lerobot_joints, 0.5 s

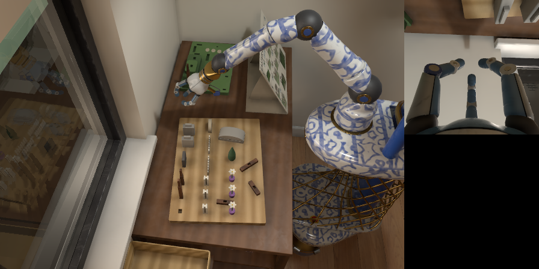R joints 10 41 11 88 -22 12 -46, 740 -21 190, 63 0 -77, 36 88 30, 31, tips 0 -24 147, 20 11 147, -20 12 147. Torso joints 547. Base. Camera 478 998 1299, 11 -60 -79, -99 -14 -4
{"j1.pos": 10.1, "j2.pos": 41.0, "j3.pos": 11.3, "j4.pos": 88.5, "j5.pos": -22.1, "j6.pos": 12.4, "j7.pos": -46.1, "grip.pos": 22, "thumb_x.pos": 0.0, "thumb_y.pos": -23.7, "thumb_z.pos": 146.9, "index_x.pos": 20.4, "index_y.pos": 11.5, "index_z.pos": 146.7, "middle_x.pos": -20.1, "middle_y.pos": 11.8, "middle_z.pos": 146.5, "t1.pos": 547.5, "forward.pos": 0.0, "left.pos": 0.0, "turn_left.pos": 0.0}

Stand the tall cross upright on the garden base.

{"j1.pos": -14.2, "j2.pos": 39.1, "j3.pos": -4.3, "j4.pos": 91.3, "j5.pos": -22.0, "j6.pos": 10.1, "j7.pos": -30.9, "grip.pos": 22, "thumb_x.pos": 0.0, "thumb_y.pos": -23.7, "thumb_z.pos": 146.9, "index_x.pos": 20.5, "index_y.pos": 11.5, "index_z.pos": 146.6, "middle_x.pos": -20.8, "middle_y.pos": 11.7, "middle_z.pos": 146.5, "t1.pos": 547.5, "forward.pos": 0.1, "left.pos": 0.1, "turn_left.pos": 0.0}
